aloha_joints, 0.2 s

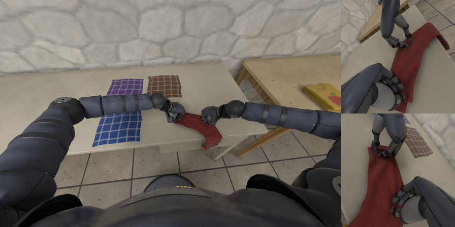R joints 64 68 -93 119 49 -45 37, 444 -241 819, -9 -5 -99, 87 48 -11, 7, tips 15 35 125, 22 57 125, 4 58 125, -12 59 122, -28 61 110. L joints 72 19 -98 91 66 -40 9, 482 -80 818, 0 0 -100, -34 94 0, 7, tips 15 -36 124, 21 -58 125, 4 -58 125, -12 -59 122, -28 -61 109. Torso joints 692. Base. Head -5 55. Camera 121 -6 1393, 57 -5 -82, -9 -100 0
[1.250, 0.323, -1.715, 1.597, 1.154, -0.698, 0.160, 0.08, 0.015, -0.036, 0.124, 0.021, -0.058, 0.125, 0.004, -0.058, 0.125, -0.012, -0.059, 0.122, -0.028, -0.061, 0.109, 1.108, 1.187, -1.616, 2.079, 0.847, -0.784, 0.637, 0.07, 0.015, 0.035, 0.125, 0.022, 0.057, 0.125, 0.004, 0.058, 0.125, -0.012, 0.059, 0.122, -0.028, 0.061, 0.110, 0.692, 0.000, 0.000, 0.000, -0.088, 0.959]

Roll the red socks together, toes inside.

[1.267, 0.320, -1.735, 1.574, 1.187, -0.676, 0.137, 0.09, 0.015, -0.035, 0.124, 0.021, -0.058, 0.125, 0.004, -0.059, 0.126, -0.012, -0.059, 0.122, -0.028, -0.061, 0.109, 1.112, 1.167, -1.615, 2.057, 0.856, -0.785, 0.631, 0.09, 0.015, 0.035, 0.125, 0.022, 0.059, 0.126, 0.004, 0.059, 0.125, -0.012, 0.059, 0.122, -0.028, 0.061, 0.110, 0.693, 0.000, 0.000, 0.000, -0.087, 0.959]
